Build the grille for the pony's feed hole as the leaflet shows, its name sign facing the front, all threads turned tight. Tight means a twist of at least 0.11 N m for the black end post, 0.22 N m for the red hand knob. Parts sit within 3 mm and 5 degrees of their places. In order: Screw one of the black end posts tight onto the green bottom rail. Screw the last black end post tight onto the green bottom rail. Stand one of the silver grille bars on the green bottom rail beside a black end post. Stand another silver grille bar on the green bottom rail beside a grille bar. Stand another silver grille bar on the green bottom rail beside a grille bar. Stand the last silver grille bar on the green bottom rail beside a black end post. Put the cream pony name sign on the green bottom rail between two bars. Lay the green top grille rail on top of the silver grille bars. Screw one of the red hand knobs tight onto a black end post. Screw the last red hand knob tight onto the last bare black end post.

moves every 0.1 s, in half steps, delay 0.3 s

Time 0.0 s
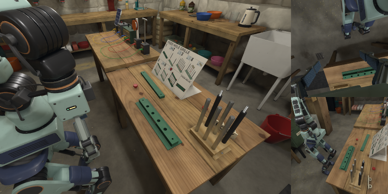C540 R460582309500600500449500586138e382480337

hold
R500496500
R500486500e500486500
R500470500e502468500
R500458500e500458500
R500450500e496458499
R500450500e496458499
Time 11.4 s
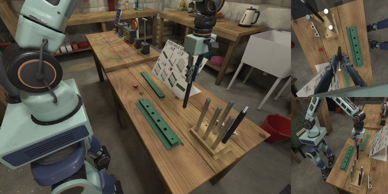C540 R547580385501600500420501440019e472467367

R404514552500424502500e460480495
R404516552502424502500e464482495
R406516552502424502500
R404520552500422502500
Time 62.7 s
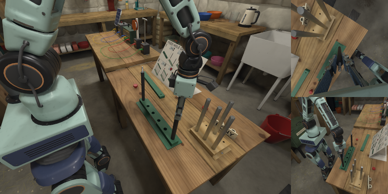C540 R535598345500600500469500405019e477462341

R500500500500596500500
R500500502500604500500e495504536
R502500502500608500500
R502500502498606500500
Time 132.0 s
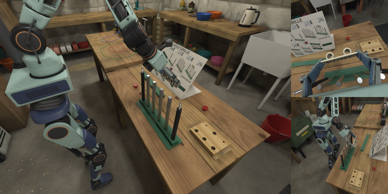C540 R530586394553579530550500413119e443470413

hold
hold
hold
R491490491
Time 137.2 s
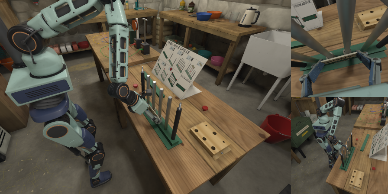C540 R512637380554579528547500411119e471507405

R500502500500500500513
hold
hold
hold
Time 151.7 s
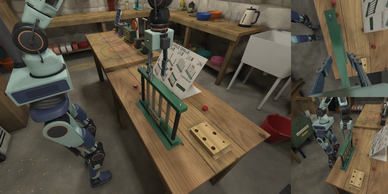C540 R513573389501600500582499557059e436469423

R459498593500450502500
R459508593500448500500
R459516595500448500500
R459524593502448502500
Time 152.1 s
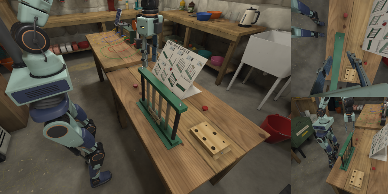C540 R504568408500600500556500583059e424462425

R462534588502450502500
R465546582500450500500e489506525
R467558578500448500500e498514530
R468568570502448500500e508518529
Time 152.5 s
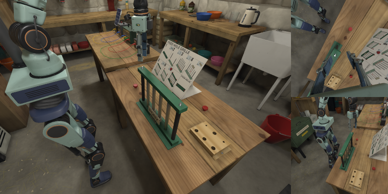C540 R495572429500600500520500598059e417461427

R474576561502450500500
R479582554502450500500
R479590548500448500500
R484592540500448500500
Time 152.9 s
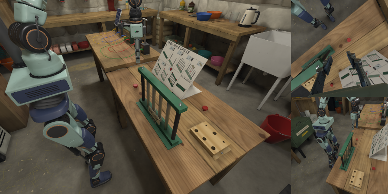C540 R488586445500600500481500598059e418464434

R485594536502448500500
R490594533502450500500
R490594529502450500500
R491584525502456500500
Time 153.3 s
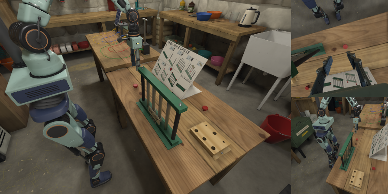C540 R483606455500600499445501583059e426473441

R493570519502464498500
R496548512500476498500
R497524506500486500500
R497510504
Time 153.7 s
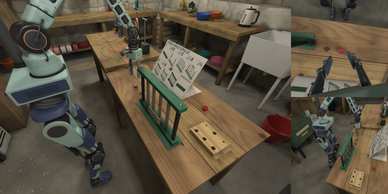C540 R481625461499600500419500559059e436483445

hold
hold
R500500500
hold
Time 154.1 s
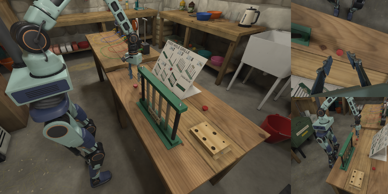C540 R481630462500600500414500551059e437486446

hold
R500510500500486500500
R500522500500470500500
R500536500500458500500
R500544500500452500500
R498544500500462500500
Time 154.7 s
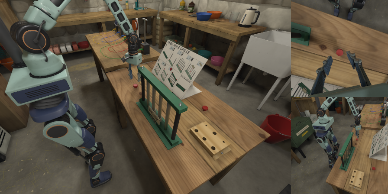C540 R481632463500600500411500545059e439487445

R500542502502478500500
R500538500500490500500
R500530500500498498460
R500516500500500498460
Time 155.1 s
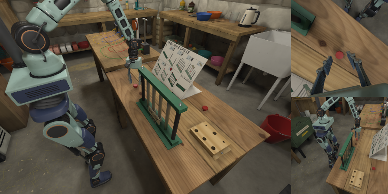C540 R480642463500600500401500516059e445494445

R500506500500500500460
R500500500500500500460
R500500500500500500465
hold
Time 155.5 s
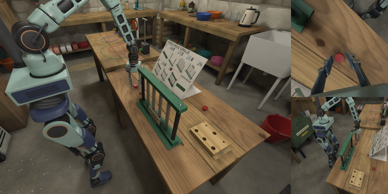C540 R481646463500600500401500515041e447497446

hold
hold
R500476500e488482498
R500450498500494500500e479460491
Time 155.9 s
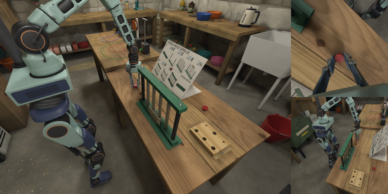C540 R481646463500600500401500515034e447497446

R499426492500478500500e475442476
R500412484500460502500e475432460
R501402478500448502500e473428448
R501398474500442502500
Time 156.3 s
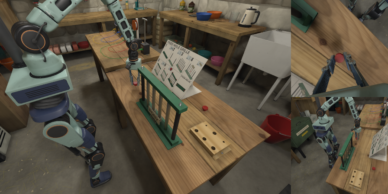C540 R481636462501600500400501507034e443489443

R502400468500440502500
R503398462500440500500
R504402458500440500500
R506402454498438502500
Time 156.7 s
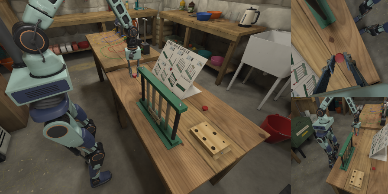C540 R481612455500600500408501461034e437473430

R509406447498438502500
R512412443500442502500
R516416440500442502500
R519424434500440502500
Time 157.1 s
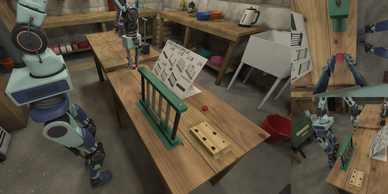C540 R482593446501600500431500427034e428461414

R524438425500440500500
R529458421500442500500
R528480429498452502500
R524498443498462502500
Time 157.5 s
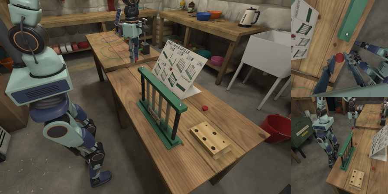C540 R486577431500600500469501405034e421455402

R517504466500476500500
R508502483500490498500
hold
R500500498498498500500
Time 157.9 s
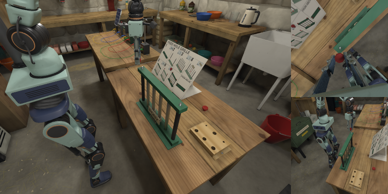C540 R492574419499600500498500400034e422455398

hold
R500500500500500500500
hold
hold
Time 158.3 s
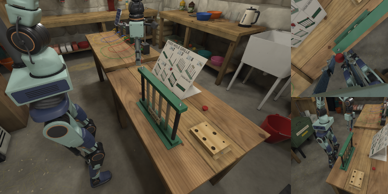C540 R492574418500600499500499400034e422455397

hold
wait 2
R514502500
R527506498e523510509
R527514498
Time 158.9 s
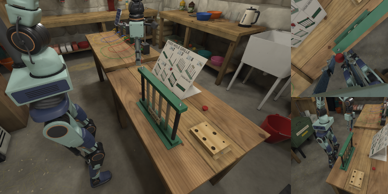C540 R492574418500600500499500400034e422455397

R518518500
R508514499
R500510498
R498510500
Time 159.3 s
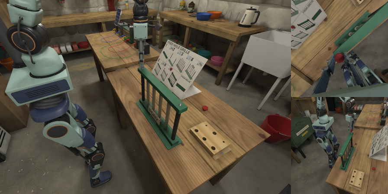C540 R497577418500600500499500400034e427457399

R500510500
R500510500
R500508500
hold
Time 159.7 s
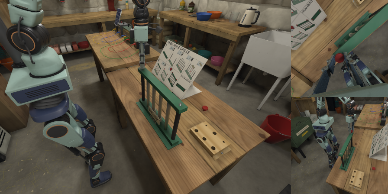C540 R497579418500600500499500400034e428458399

hold
R500506500500544500500
R500506500500588500500
R500506500500606500500
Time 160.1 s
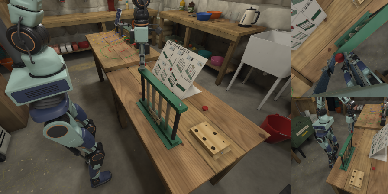C540 R497579418500600500499500400034e428458399

R500506500500608500500
R500506502500610500500
R500506502500610500500
R500506502500608500500
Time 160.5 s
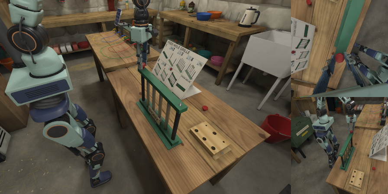C540 R497579418500600500427500431034e427458402

R500506502500606500500
R500506502500606500500
R502506502500608500500
R502506502500608498500e494504529
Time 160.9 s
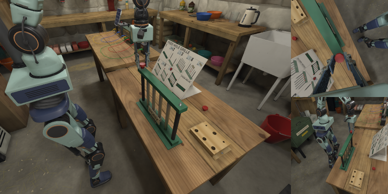C540 R497580418500600500400500494034e427458406

R502506502500606498500
R502504502500610500500
R502504500500608500500
R502504500498608500500
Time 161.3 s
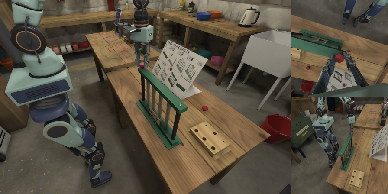C540 R497580418500600500432500574034e425459411

R502504500498606500500
R502504500498608500500
R502504500498606500500
R502504500498608500500
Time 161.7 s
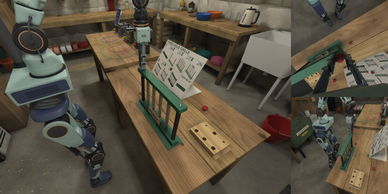C540 R497580418500600500496500600034e425460416

R502504500498606500500
R502504500498606500500e497514540
R502504500498610500500
R502504500498610500500
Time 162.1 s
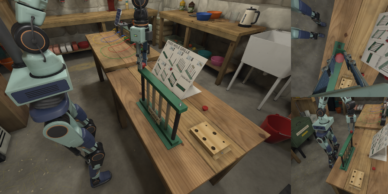C540 R497580418500600500568500573034e424461421

R502504500498608500500
R502504500498608500500
R500502500500608500500
R500502500500610500500
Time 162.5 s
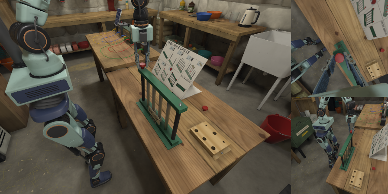C540 R497580418500600500600500503034e423464429

R500502500500608500500e500528548
R502502500500608500500
R502502500500606500500
R500502500500608500500
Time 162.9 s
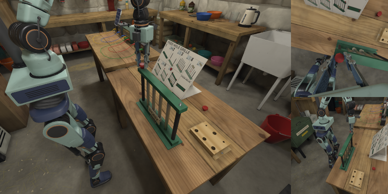C540 R497580418500600500571500430034e422468438

R500502500500598500500
R500502500500562500500
R502502500500522500500
hold
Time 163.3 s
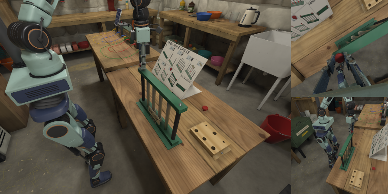C540 R497580418500600500496500400034e422475446

hold
R500502502500498500514
hold
hold
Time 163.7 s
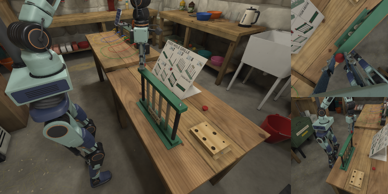C540 R497580418500600500491500400034e422476448

hold
R500500498500492500500
R500500498500454500500
R500500500500414500500
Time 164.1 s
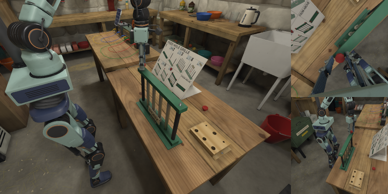C540 R497580418500600500492500400048e422476448

R500500500500392500500
R500500500500388500500
R500500500500390500500
R500498500500388500500e503480462
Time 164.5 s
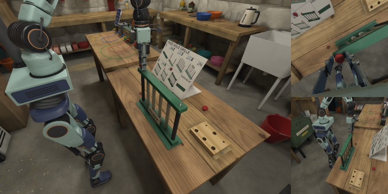C540 R497580418500600500554500416048e422471441

R500498500500388502500
R500500500500388502500
R500500500500390500500
R500500500502390500500
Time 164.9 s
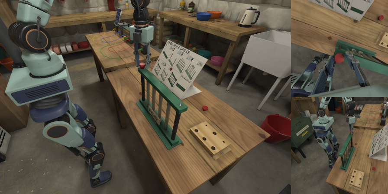C540 R497580418500600499599500484048e423466433

R500500500502388500500
R500500498500390500500
R498500500500388500500
R500500500500390500500
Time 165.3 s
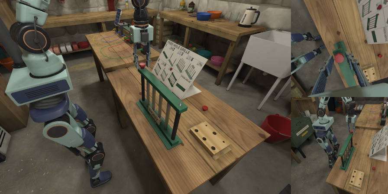C540 R497580418500600500585500553048e424462424

R500500500500390500500
R500500500500388502500
R500500500500388502500e505496480
R500500500500390500500
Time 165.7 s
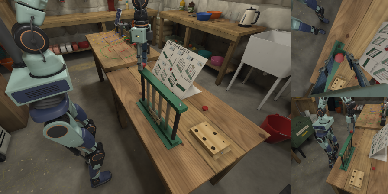C540 R497580418501600500517500599048e424460417

R500502500500390500500
R500500500500392500500
R500500500500388500500
R500500500500388502500
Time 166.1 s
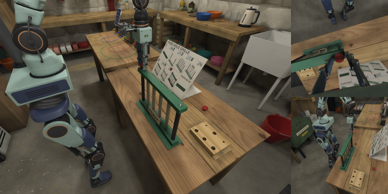C540 R497580418500600500438501579048e425459412

R500500500500388502500
R500500500502390500500
R498500500502388500500
R498500500500390500500
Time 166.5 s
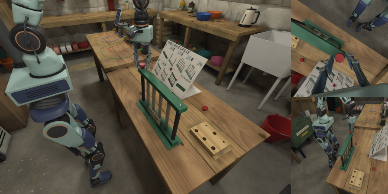C540 R497580418500600500400500507048e427459407

R500500500500390500500
R500500500500388500500e504500486
R500500500500390500500
R500502502500396500500
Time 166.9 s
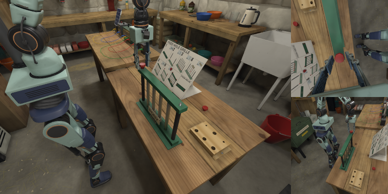C540 R497580418500600500428500430048e428458402

R500502498500430500500
R500500498500468500460
R500500500500492500460
R500500502500500500460
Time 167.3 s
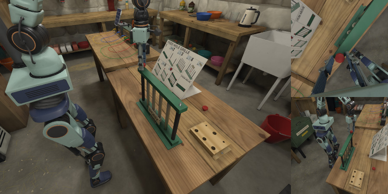C540 R497580418500600500490500400048e428458399

R500500500500500500462
hold
hold
R500500500500508500500
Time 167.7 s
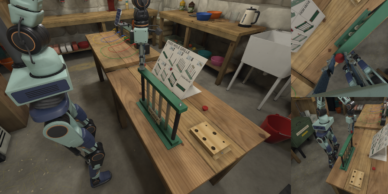C540 R497580418500600500495500400034e428458399

R500500500500546500500
R500500500500584500500
R500500500500600500500
R500500500500606500500
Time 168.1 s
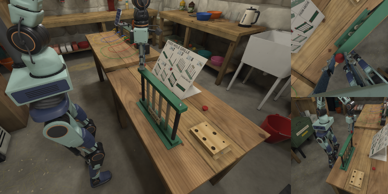C540 R497580418500600500480500402034e428458400

R500500502500606500500
R500500502500606500500
R500500500500606500500
R502500500500606500500
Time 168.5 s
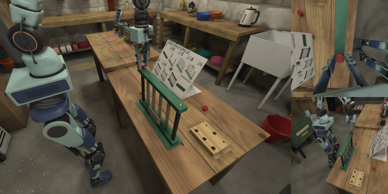C540 R497580418500600500417500444034e427458403

R502498500500606500500e492502527
R500498500500606498500
R500498502498608498500
R502498500500606500500
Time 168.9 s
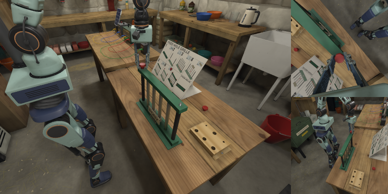C540 R497580418500600500402500519034e427459408

R502498500500608500500
R502498500498606498500
R502498500498606498500
R502498500498606500500
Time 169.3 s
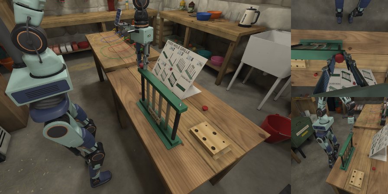C540 R497580418500600500454500589034e426459413

R502498500498608500500
R502498500498606500500
R502498500498606500500
R502498500498606500500e493510537
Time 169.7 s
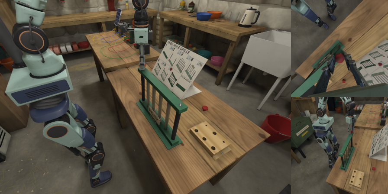C540 R497581418500600500522500598034e425460418

R502498500498606500500
R502498500498604500500
R502496500498606500500
R500496500498606500500
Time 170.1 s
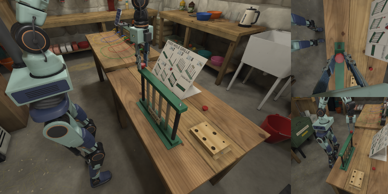C540 R497581418500600500585500553034e424462424

R500496500498606500500
R502496500500606500500
R502496500500604500500e498524544
R500496500500606500500
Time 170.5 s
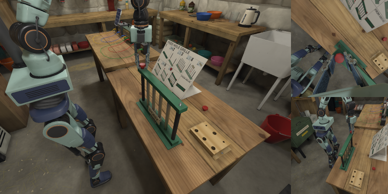C540 R497581418500600500597500476034e423465432

R500496500500606500500
R500496500500608500500
R500496500500608500500
R502496500500598500500
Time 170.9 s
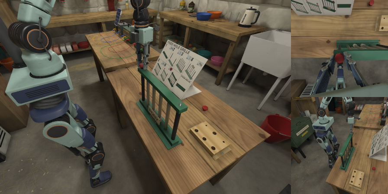C540 R497581418500600500552500414034e422470441

R502494500500562500500
hold
hold
hold
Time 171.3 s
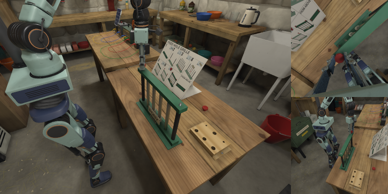C540 R497581418500600500488500401034e422476448

R500494500500500500514
hold
hold
R500502500
